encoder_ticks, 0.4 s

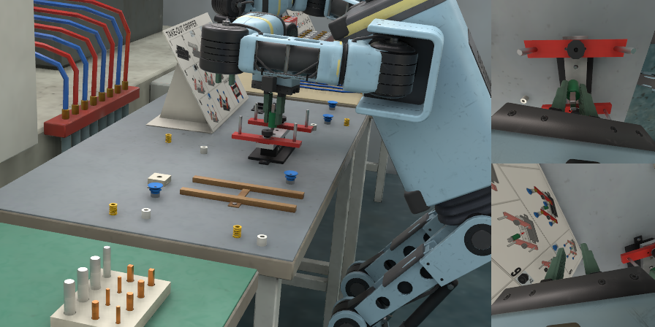R joints 132 40 -100 96 -81 87 -26, 541 -208 132, -1 0 -100, -99 17 1, 30. L joints 122 10 -92 114 91 -88 -2, 358 -25 90, 0 0 -100, -96 27 0, 21. Torso joints 367. Base. Camera -25 1723 581, 23 -92 -32, -96 -27 6
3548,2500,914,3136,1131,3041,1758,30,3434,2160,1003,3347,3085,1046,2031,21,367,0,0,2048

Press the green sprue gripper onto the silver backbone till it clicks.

3549,2500,914,3136,1131,3041,1758,30,3426,2170,996,3369,3074,1050,2043,10,368,0,0,2048
